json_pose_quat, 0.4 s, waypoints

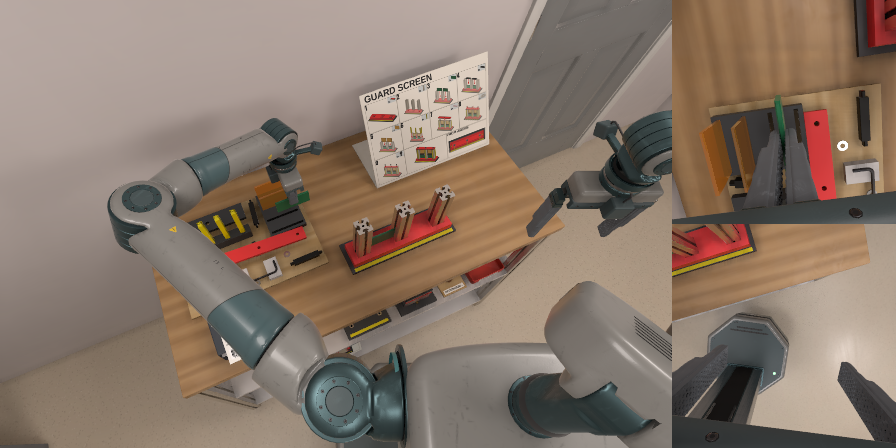R 379 -203 379, 0 0 -100, 0 -100 0, 128. L 605 381 134, 1 0 -100, -91 -41 -1, 5. Base. Camera 24 229 1084, 46 3 -89, 1 -100 -3
{"right": {"position": [0.379, -0.203, 0.379], "rotation": [0.000, -1.000, 0.002, 0.002], "gripper": 0.128}, "left": {"position": [0.605, 0.381, 0.134], "rotation": [0.002, -0.839, 0.544, -0.003], "gripper": 0.005}, "base": [0.000, 0.000, 0.000]}

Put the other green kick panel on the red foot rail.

{"right": {"position": [0.380, -0.203, 0.379]}, "left": {"position": [0.589, 0.234, 0.190], "rotation": [0.000, -0.839, 0.544, -0.001], "gripper": 0.000}}
